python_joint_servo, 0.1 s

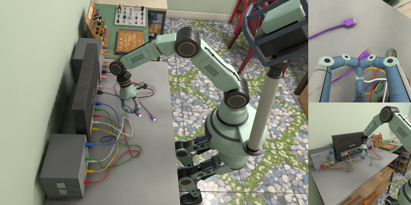R joints 9 32 86 22 77 -90, 444 13 60, -34 39 -85, 38 89 26, 2, tips 0 -11 133, 6 3 131, -8 5 133. Torso joints 171. Base. Camera 481 931 1123, -9 -68 -73, -100 4 9
arm.servo_j([0.157, 0.562, 1.505, 0.382, 1.345, -1.570])
arm.gripper.move(0.002)
arm.move_thumb(0.000, -0.011, 0.133)
arm.move_index(0.006, 0.003, 0.131)
arm.move_middle(-0.008, 0.005, 0.133)
torso.move(0.171)
base.move(0.000, 0.000, 0.000)

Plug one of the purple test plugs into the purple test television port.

arm.servo_j([0.153, 0.558, 1.506, 0.375, 1.342, -1.562])
arm.gripper.move(0.000)
arm.move_thumb(0.000, -0.007, 0.131)
arm.move_index(0.003, 0.002, 0.130)
arm.move_middle(-0.003, 0.002, 0.129)
